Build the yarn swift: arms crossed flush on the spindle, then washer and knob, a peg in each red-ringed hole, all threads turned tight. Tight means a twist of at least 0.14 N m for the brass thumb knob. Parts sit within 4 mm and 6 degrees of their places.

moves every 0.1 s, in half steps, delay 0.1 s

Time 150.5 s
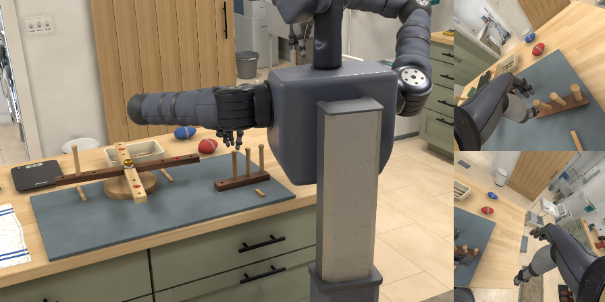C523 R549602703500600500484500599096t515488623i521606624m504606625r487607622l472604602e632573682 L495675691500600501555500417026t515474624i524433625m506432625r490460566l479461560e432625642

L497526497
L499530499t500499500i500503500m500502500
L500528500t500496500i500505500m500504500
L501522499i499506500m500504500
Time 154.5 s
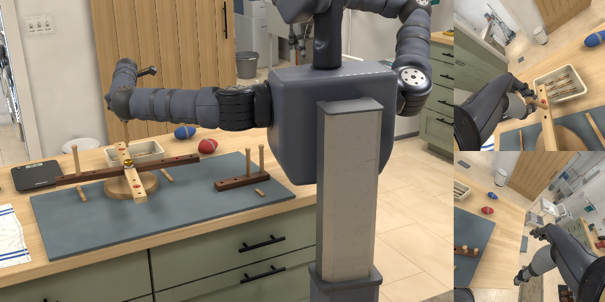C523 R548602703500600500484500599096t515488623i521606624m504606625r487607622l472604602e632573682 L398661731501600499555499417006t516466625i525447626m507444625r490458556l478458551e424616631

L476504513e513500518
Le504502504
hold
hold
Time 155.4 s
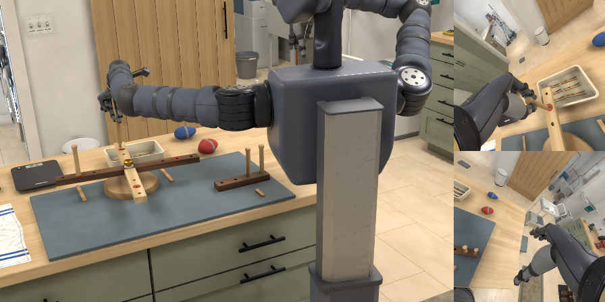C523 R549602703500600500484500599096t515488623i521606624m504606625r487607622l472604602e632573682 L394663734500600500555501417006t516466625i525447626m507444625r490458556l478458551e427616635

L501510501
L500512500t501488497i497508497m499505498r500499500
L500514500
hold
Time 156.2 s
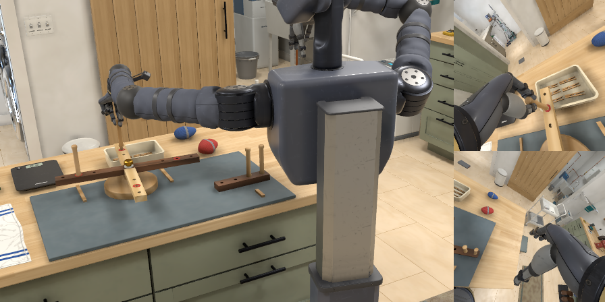C523 R549602703500600500484500599096t515488623i521606624m504606625r487607622l472604602e632573682 L394666735501600501555501417006t515466625i523446626m506444625r490457556l478458551e427618636

L499520504496500499500
L500522506496500499500
L499522504
L499520501
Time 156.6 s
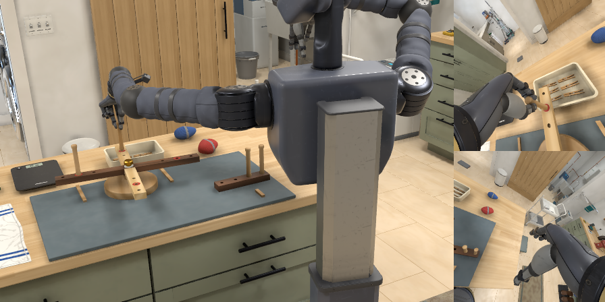C523 R549602703500600500484500599096t515488623i521606624m504606625r487607622l472604602e632573682 L394669736502600498555498417005t515466624i525447625m507444625r490457556l478458551e429619639

L500516500
L499512499t502487496i497507497m499506497
Lt501496499i499502499m500502499
L500508500t500501500i500499500m500499500
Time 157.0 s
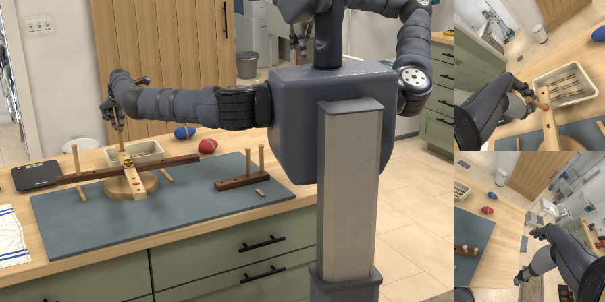C523 R549602702500600500484500599096t515488623i521606624m504606625r487607622l472604602e632573682 L394671735502600499555498417005t515466624i524447625m506444625r490457556l478458551e430619639

L500502497500500500500t500502500i501498500m501498500
L500494494503500500500t500503500i500497500m500496500
L501492496504500501500t500504500i500496500m500496500
L500494497t500509500i500487500m500490500r500502503l500501504
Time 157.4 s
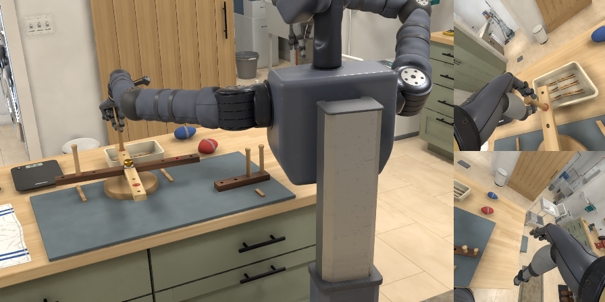C523 R548602703500600500484500599096t515488623i521606624m504606625r487607622l472604602e632573682 L394671735501600500555499417013t515470625i525444625m507440625r490457556l478458551e428619637

Li500488500m500492500r501503504l500501503
Lt500503500i499491500r500501505l501502506
Lr500501503l501500503
Lr500500502l500500503
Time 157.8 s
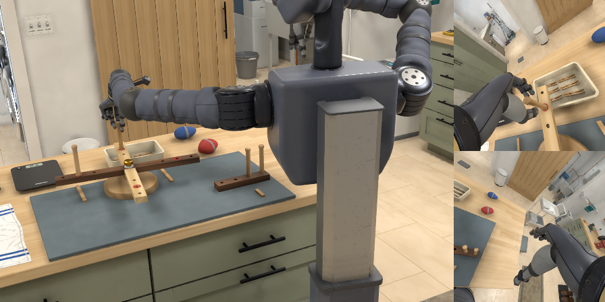C523 R549602703500600500484500599096t515488623i521606624m504606625r487607622l472604602e632573682 L394670735501600500555500417029t515476625i524432625m507432625r490459560l478460555e428619637

L500486500r500500502l500500502
L501466499r500500502
L510454496r500500502
L526458492500502500500r500500502l501500501
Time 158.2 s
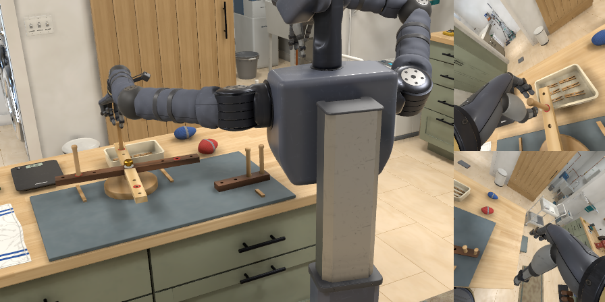C523 R548602703500600500484500599096t515488623i521606624m504606625r487607622l472604602e632573682 L394666735501600500555500417028t515475625i524432625m507432625r490459563l478460558e428618637

L552472482500504500500r500500502
L582494470500506500500r500500502e474492453
L604508463499508499500l500501501
L615512460499508499500
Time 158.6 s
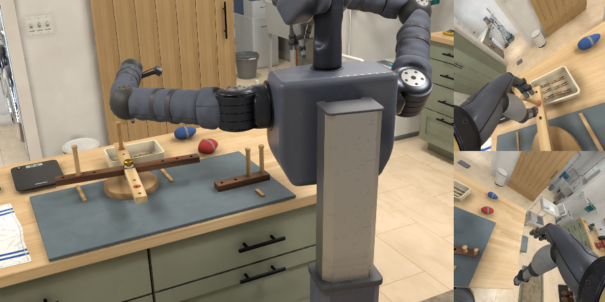C523 R548602703500600500484500599096t515488623i521606624m504606625r487607622l472604602e632573682 L408661730501600501552500415028t515475625i524432625m507432625r490460565l479460559e424616629

L621514460499508499500
L622516459499508499500
L621516460500508500500
L619518459500508500500e501500501
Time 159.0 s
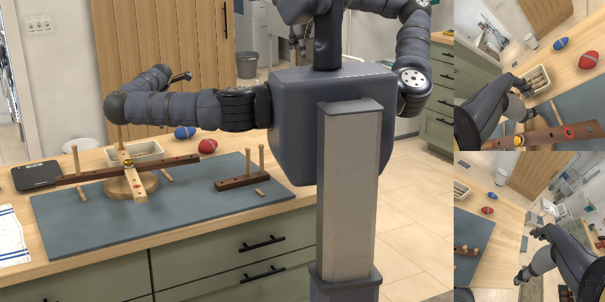C523 R549602703500600500484500599096t515488623i521606624m504606625r487607622l472604602e631573682 L438665720500600501546501411028t515475625i524432625m507432625r490460566l478461560e420617621

L619518459497508500500
L619518459497508500500
L621518460499508499500
L621516460499508499500
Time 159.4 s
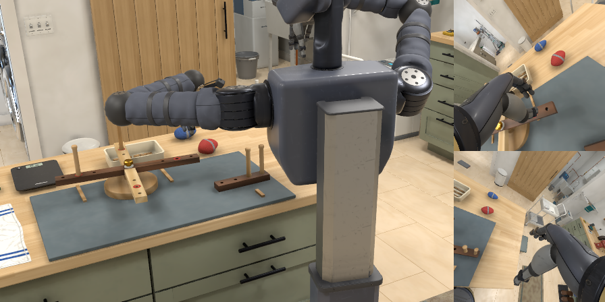C523 R549602703500600500484500599096t515488623i521606624m504606625r487607622l472604602e632573682 L461668712500600500542500409028t515475625i524432625m507432625r490460566l478461560e421618624

L618516460499508499500e524512547
L618516460500508500500e531512557
L616516461500508500500e538516564
L612516463499508499500e546520567
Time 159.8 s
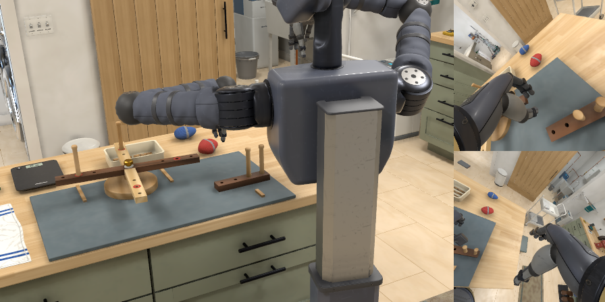C523 R548602703500600500484500599096t515488623i521606624m504606625r487607622l472604602e632572682 L487672702500600500536500407028t515475625i524432625m507432625r490460566l478461560e426621634

L592512468499508499500e545518557
L567510476e536514543
L537506486500502500500
L513502493
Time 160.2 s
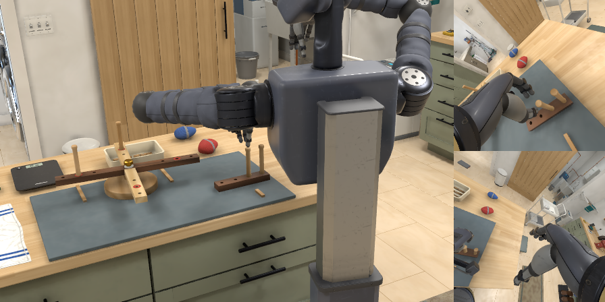C523 R549602703500600500484500599096t515488623i521606624m504606625r487607622l472604602e632572682 L506674696500600500532500405028t515475625i524432625m507432625r490460566l478461560e436625647

hold
hold
hold
L500510500
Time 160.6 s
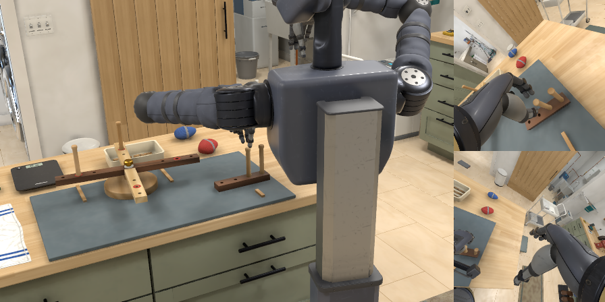C523 R548602703500600500484500599096t515488623i521606624m504606625r487607622l472604602e632572682 L506674696500600500532500405028t515475625i524432625m507432625r490460566l478461560e437625647

L500520500499502501500
L497528500
L499530499t500495499i500504500m500503500
L500526500t500494499m500504500
